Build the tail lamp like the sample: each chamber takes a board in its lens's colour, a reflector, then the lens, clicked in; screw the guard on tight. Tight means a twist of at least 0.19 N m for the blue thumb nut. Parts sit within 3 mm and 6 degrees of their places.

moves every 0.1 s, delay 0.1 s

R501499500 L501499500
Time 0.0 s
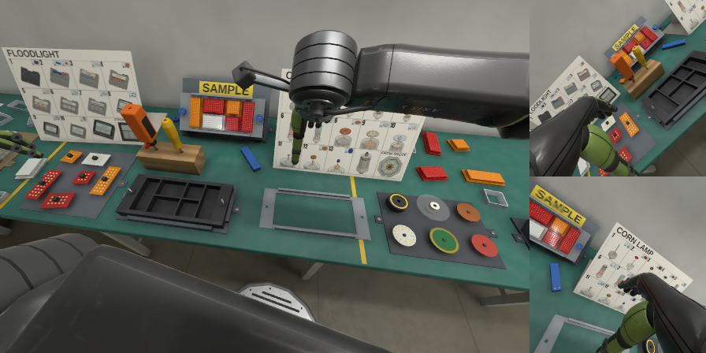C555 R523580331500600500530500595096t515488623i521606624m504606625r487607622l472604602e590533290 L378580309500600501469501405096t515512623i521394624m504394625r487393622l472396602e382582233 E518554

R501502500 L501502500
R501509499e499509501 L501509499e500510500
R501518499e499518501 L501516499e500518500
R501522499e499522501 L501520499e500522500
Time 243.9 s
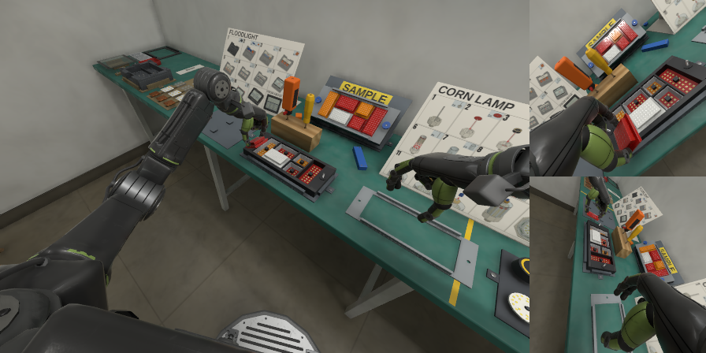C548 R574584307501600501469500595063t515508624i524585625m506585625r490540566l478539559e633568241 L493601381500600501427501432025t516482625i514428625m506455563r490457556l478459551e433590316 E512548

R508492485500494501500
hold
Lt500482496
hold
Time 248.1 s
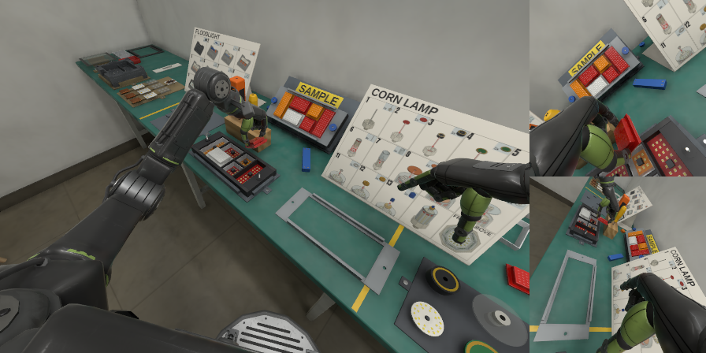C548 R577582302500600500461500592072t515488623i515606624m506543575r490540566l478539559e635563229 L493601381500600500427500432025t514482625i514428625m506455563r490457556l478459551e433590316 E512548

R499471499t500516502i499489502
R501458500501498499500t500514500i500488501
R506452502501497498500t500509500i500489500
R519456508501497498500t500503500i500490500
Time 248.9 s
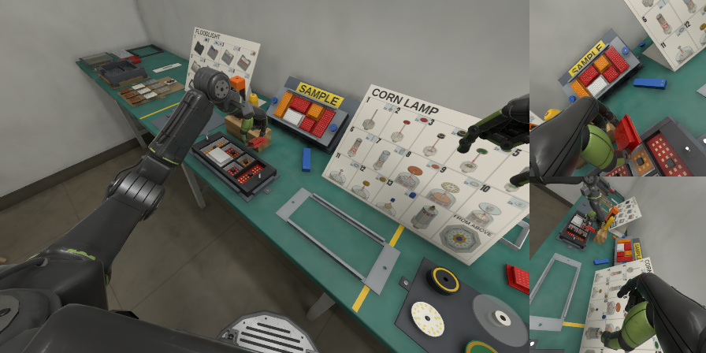C548 R593557309504600503455499589040t515509625i515585626m506543575r490540566l478539559e634559242 L493601381500600501427500432025t514482625i514428625m506455563r490457556l478459551e433590316 E512548

R548499523501498497500t500508500i501491500m500500498r500500498l500501499
R548499523501498497500t500503500i500497500m500500499r500500499l501500500
R548498522502497497500t500499500i500502500r500500501
R548498518502497497500m500500501r500500501l500500501
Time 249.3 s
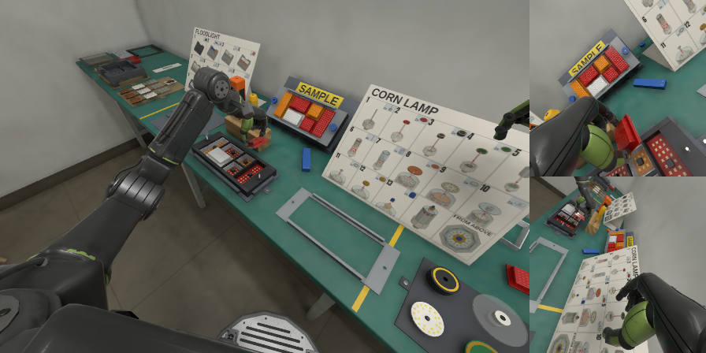C548 R615557320506600503451500587032t515514625i515579626m506543573r490540565l479539559e633560244 L493601381500600501427500432025t514482625i514428625m506455563r490457556l478459551e433590315 E512548

R549499514502498497500
R551499507502498498500
R553498499502497497500
R553498493
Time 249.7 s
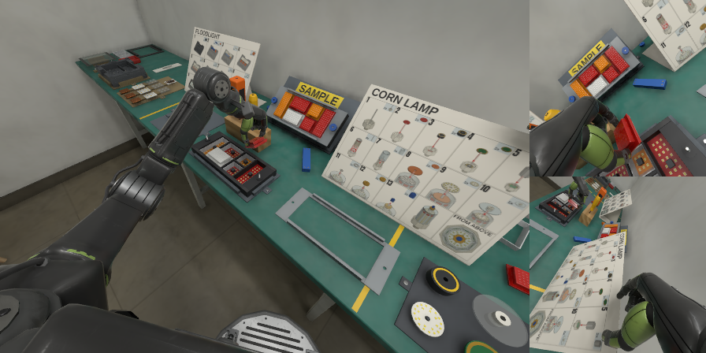C549 R637557325508599506448499585038t515510625i515583626m506543574r490540566l478539560e632558249 L493601380500600501427500432025t514482625i514428625m506455563r490457556l478459551e433590315 E512548

R552498490501498497500
R549499490502498497500
R547501490502498497500
R543511491501498497500
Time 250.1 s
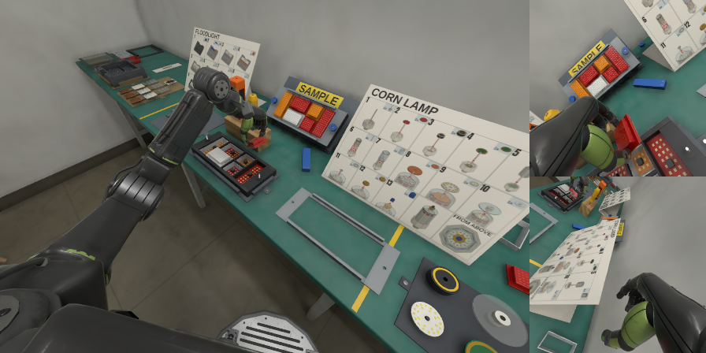C548 R660558321511599508445499583038t515510625i515583626m506543574r490540566l478539560e631551252 L493601380500600501427500432025t514482625i514428625m506455563r490457556l478459551e433590315 E512548

R537523492501497497500
R526536495501498497500
R512546497501498497500
R504553498501498497500
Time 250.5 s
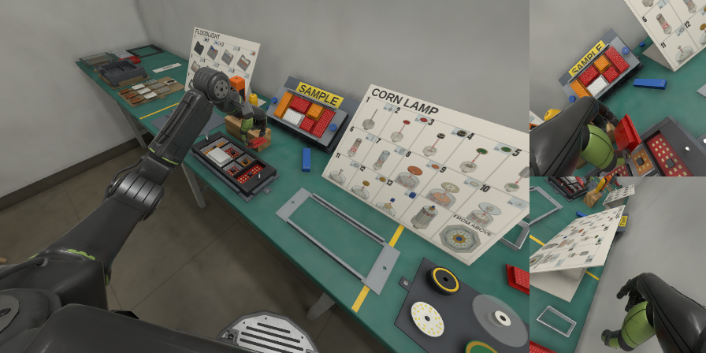C548 R674570319513599510441500581038t515510625i515583626m506543574r490540566l478539560e628544256 L493601380500600501427500432025t514482625i514428625m506455563r490457556l478459551e433590315 E512548

R500553498502498497500e509540478
R499553499502498498500e505532480
R499553499502497498500
R498553500 Lt502482496
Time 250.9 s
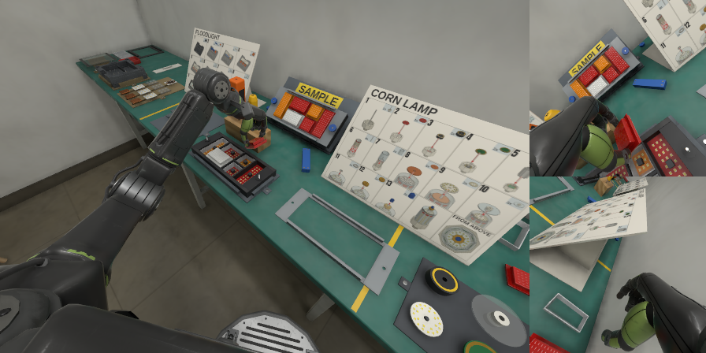C548 R675595318516598512438500578038t515510625i515583626m506543574r490540566l478539560e632561248 L493601380500600501427500432025t514482625i514428625m506455563r490457556l478459551e432590315 E512548

R498550500
R499542500
R499532499
R498517499
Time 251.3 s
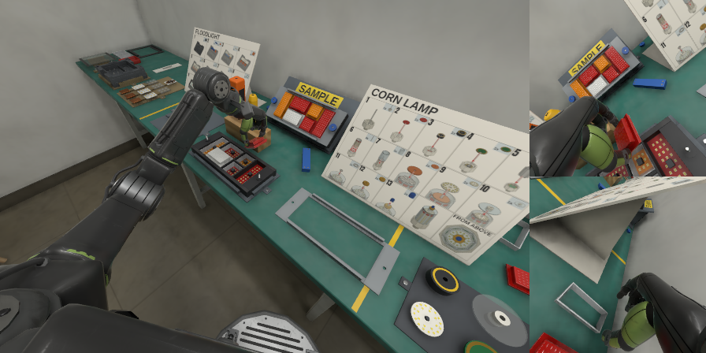C548 R675615318516598513437500578038t515510625i515583626m506543574r490540566l478539560e631571246 L493601381500600500427500432025t514482624i514428625m506455563r490457556l478459551e432590315 E512548

R498505499
hold
R499498499
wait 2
R497506498500502500500
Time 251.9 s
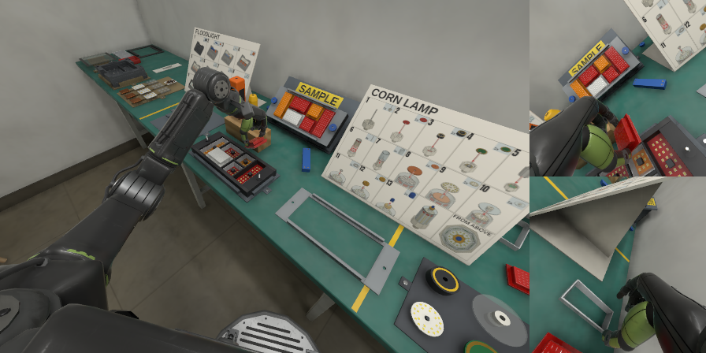C548 R675618318516598513437500578038t515510625i515583626m506543574r490540566l478539560e630573246 L493601381500600501427500432025t514482624i514428625m506455563r490457556l478459551e433590315 E512548

R495517495500504500500
R495522494
R495520495
R496512498
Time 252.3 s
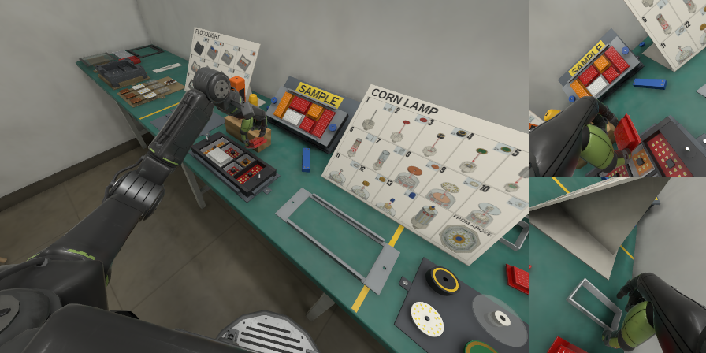C548 R674625317517598512440500580038t515510625i515583626m506543574r490540566l478539560e631576242 L493601381500600501427500432025t514482624i514428625m506455563r490457556l478459551e433590315 E512548

hold
R499501499500501500500
R499501499
Rt501501500
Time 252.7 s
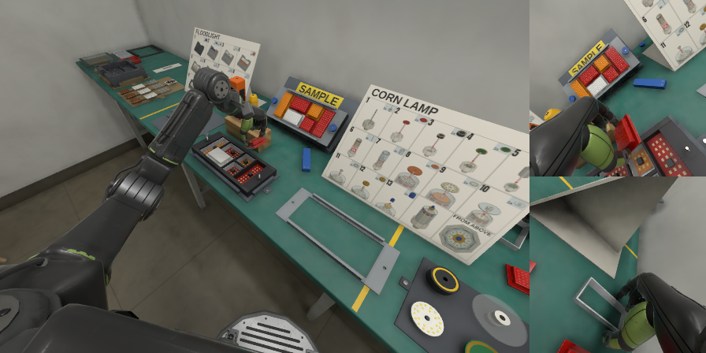C548 R673627317517598512440500580039t514509624i515583626m506543574r490540566l478539560e631578241 L493601381500600501427500432025t514482624i514428625m506455563r490457556l478459551e433590316 E512548

hold
R499498498
R499495498500499501500
R499494498t502501500
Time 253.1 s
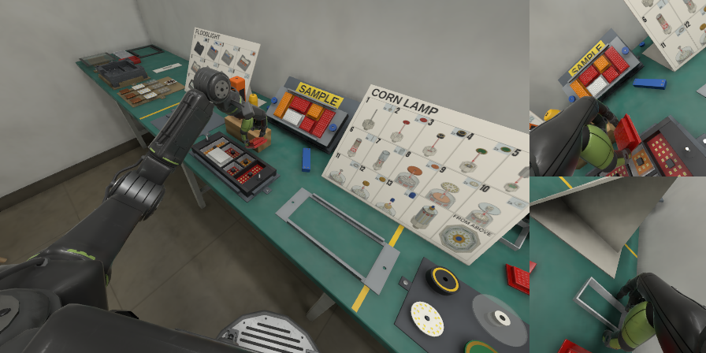C548 R673627316517598512440500580038t515510624i515583626m506543574r490540566l478539560e630578241 L493601381500600501427500432025t514482624i514428625m506455563r490457556l478459551e433590315 E512548

R499495499501499500500t501500500
Rt499500500
R498498499t499500500
hold
Rt500502500i500499500 Lt501483497i503518495
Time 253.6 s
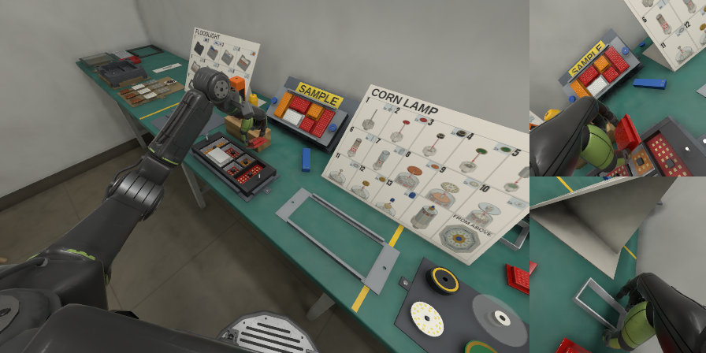C548 R673626316516598513439499579038t515510624i515583626m506543574r490540566l478539560e631577241 L493601381500600501427500432025t514482624i514428625m506455563r490457556l478459551e433590315 E512548

R499498499500501500500t500512500i500489500 L490499499t501485498i503517496
L478499498t501486498i502516496
R498498500500501499500t500506500i500493500 L463499497i502515497
R498498500t500503499i500496499m500500499r500500499l501500499 L452499495t501486498i502514497
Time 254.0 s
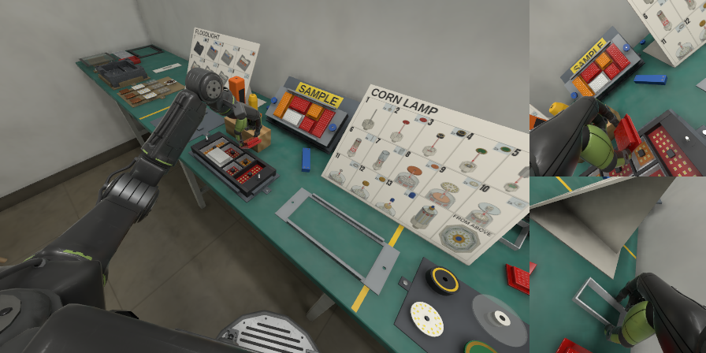C548 R673626316516598513440500580025t515519625i515575626m506543574r490540566l478539560e630577240 L487601380500600501427500432026t514482625i514429625m506455563r490457556l478459551e429591314 E512548

Rt501508498i501491498m500500497r500500497l501500497 L447499495t501487498
Rt501511498i501489498 L447500496i502513497
Rm500500497r500500497l501500497 L453500497
Rt501512498i501489498m500500497r500500497l501500498 L462499497
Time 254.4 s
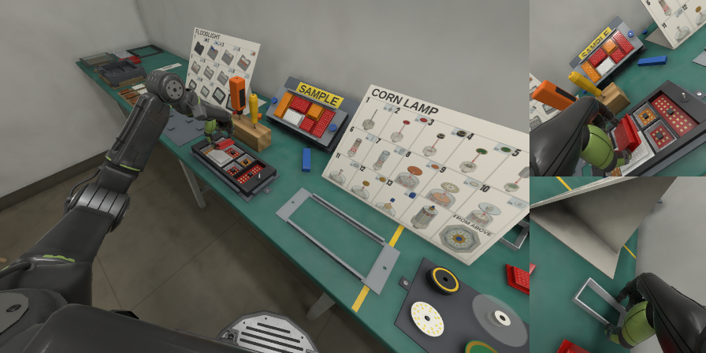C548 R673626317517598513440500580024t515520624i515574625m506543571r490540563l479539557e631577240 L465601379500600501427500432026t514482625i515429625m506455563r490457556l478459551e416591308 E512548

R499491499m500500497r500500497l500500498 L477499497
R499480499m500500497r500500497l500500498 L490499499
R499466496
R499454492m500500497r500501497l500501498
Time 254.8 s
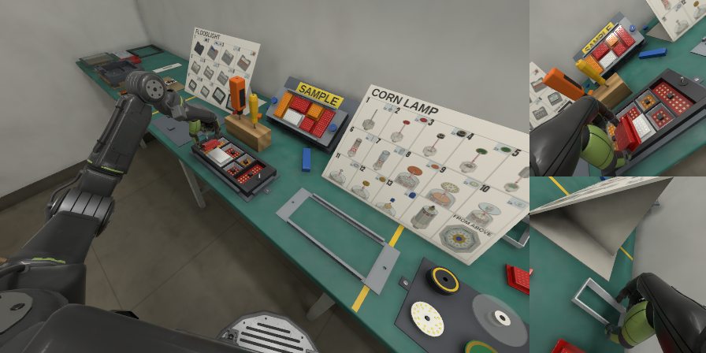C548 R673621316517598513440500580023t515520624i515574625m506543568r491540560l479539554e631576240 L457601378500600501427500432026t514482625i515429625m506455563r490457556l478459551e410591305 E512548

R499447486e508479487
R498448480m500500497l500501498e508478483
R497449475m500501498r499501499 Lt502488498i501512497
R496450473
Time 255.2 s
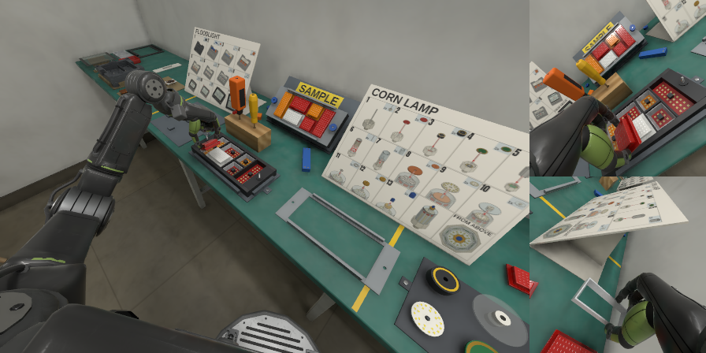C548 R673599310517598513440500580023t515520624i515574625m506544564r491541557l479540552e634568233 L457601378500600501427500432026t514482625i515429625m506455563r490457556l478459551e410590305 E512548

R488453476 L499499499
R476456483m500501499r500501499l500501499
R463462491
R454470500
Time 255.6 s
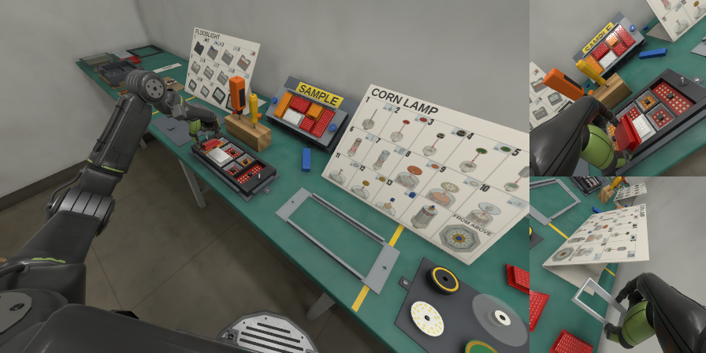C548 R666580302518598513441500580024t515520624i515574625m506545563r490542556l478541551e636560223 L457600378500600501427500432026t515483624i515429625m506455563r490457556l478459551e410590305 E512548

R450475505499499501500
R449477507
R448479509
R448483510500499500500
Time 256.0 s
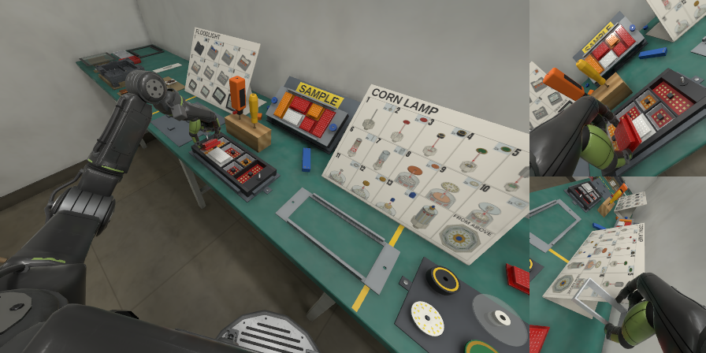C548 R645569304517598512440501580024t515520624i515574625m506545563r490542556l478542551e636557219 L457601378500600501427500432026t515483624i515429625m506455563r490457556l478459551e410590305 E512548

R447491512e501505515
R448499515500499500500
R449506518500498501500
R450511520499498501500
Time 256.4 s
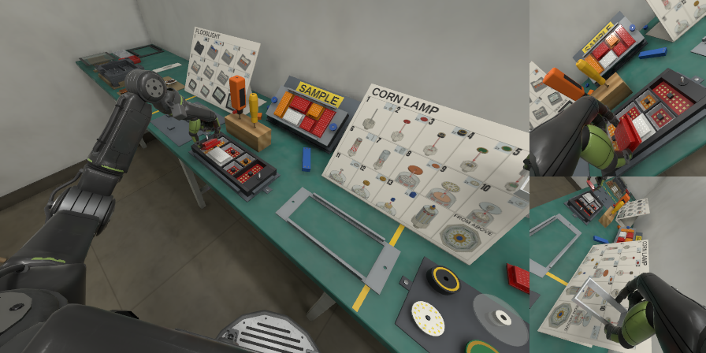C548 R623567310518598512439501579024t515520624i515574625m506545563r490542556l478542551e636559224 L457600378500600501427500432026t515483624i515429625m506455563r490457556l478459551e410590306 E512548

R451514521499498500500
R451515520
R451515520500499500500
R451514520500498500500
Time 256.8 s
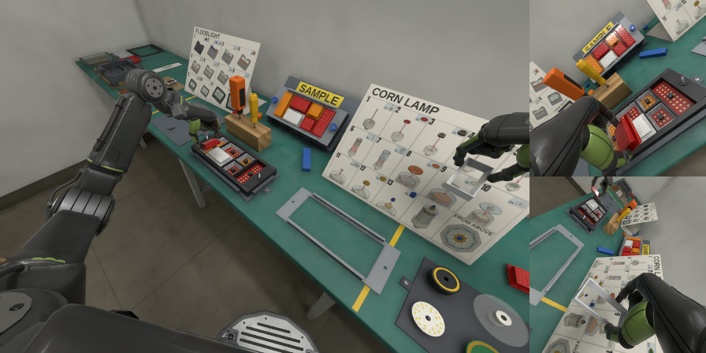C548 R601573319517598511437502578024t515520624i515574625m506545563r490542556l478542551e634565238 L457600378500600501427500432026t515483624i515429625m506455563r490457556l478459551e410590305 E512548

R451515520
R451515520500498500500
R452515520
R451515520500499500500
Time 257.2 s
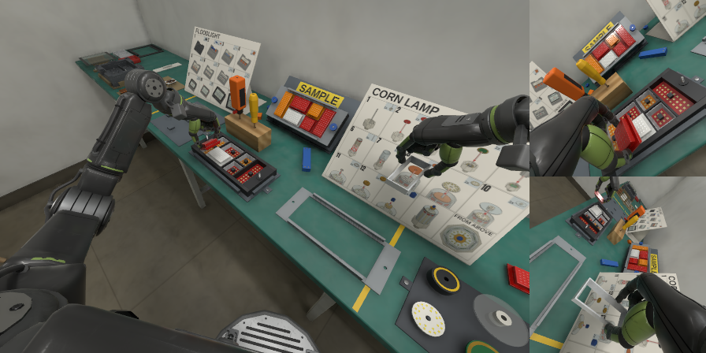C548 R580580329517598511435503576024t515520624i515574625m506545563r490542556l478542551e628571254 L457600378500600501427500432026t515483624i515429625m506455563r490457556l478459551e410590305 E512548

R451515520500498500500
R452514520
R452514520500499500500 Lt500487498
R451515520500498500500
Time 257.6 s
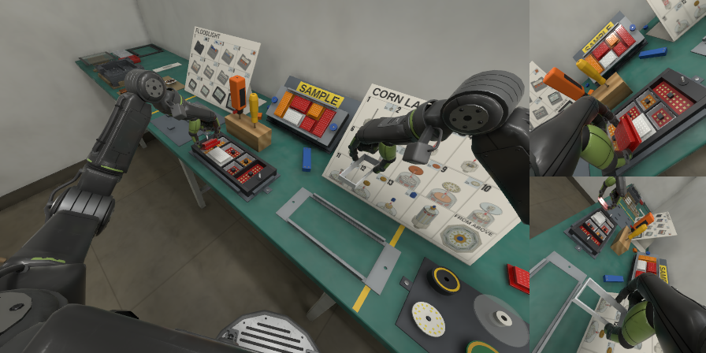C548 R559587338517598511434503575024t515520624i515574625m506545563r490542556l478542551e618575270 L457600378500600501427500432026t515483624i515429625m506455563r490457556l478459551e410590305 E512548

R453515519
R453515519500499500500
R453515520500499500500
R453515520501498500500
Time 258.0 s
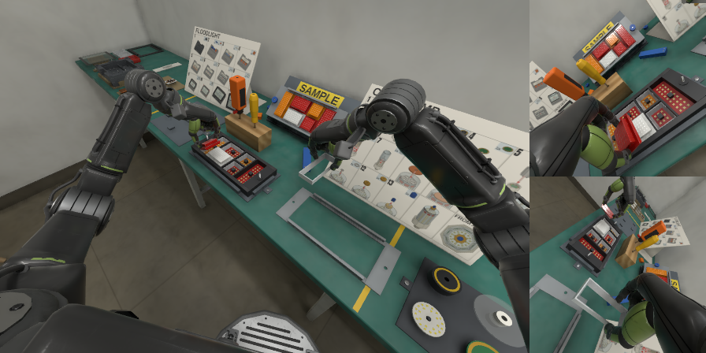C549 R538594347517598510432504573024t515520624i515574625m506545563r490542556l478542551e603578284 L457600378500600501427500432026t515483624i515429625m506455563r490457556l478459551e410590305 E512548

R452515520501498500500
R452515520
R453515520500499500500
R453515520500498500500
